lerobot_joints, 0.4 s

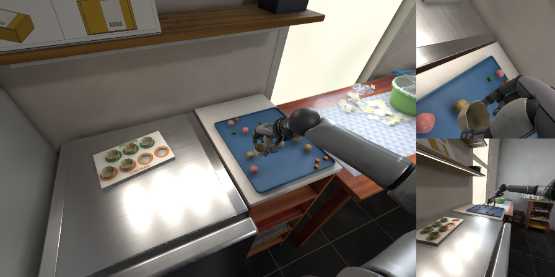R joints 114 93 67 110 -98 -55 12, 468 -360 81, 0 0 -100, 99 13 0, 24, tips 13 12 105, 12 61 105, 5 36 59, -8 34 52. Torso joints 737. Base. Camera 125 -34 562, 66 -27 -71, -38 -92 0
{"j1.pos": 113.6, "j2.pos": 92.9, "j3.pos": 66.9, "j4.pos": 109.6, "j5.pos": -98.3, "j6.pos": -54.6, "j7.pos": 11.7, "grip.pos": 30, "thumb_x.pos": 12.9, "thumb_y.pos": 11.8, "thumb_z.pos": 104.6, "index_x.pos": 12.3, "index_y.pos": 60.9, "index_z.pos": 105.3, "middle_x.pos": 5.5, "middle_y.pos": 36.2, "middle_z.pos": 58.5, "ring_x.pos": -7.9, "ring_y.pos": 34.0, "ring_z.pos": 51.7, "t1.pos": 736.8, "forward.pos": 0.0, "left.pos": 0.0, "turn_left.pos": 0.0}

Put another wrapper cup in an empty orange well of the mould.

{"j1.pos": 110.9, "j2.pos": 74.0, "j3.pos": 65.6, "j4.pos": 111.3, "j5.pos": -107.0, "j6.pos": -52.1, "j7.pos": 35.9, "grip.pos": 11, "thumb_x.pos": 12.8, "thumb_y.pos": 14.5, "thumb_z.pos": 104.1, "index_x.pos": 12.6, "index_y.pos": 57.1, "index_z.pos": 104.7, "middle_x.pos": 5.4, "middle_y.pos": 36.2, "middle_z.pos": 58.8, "ring_x.pos": -8.0, "ring_y.pos": 34.0, "ring_z.pos": 52.4, "t1.pos": 736.9, "forward.pos": -0.1, "left.pos": 0.0, "turn_left.pos": 0.0}
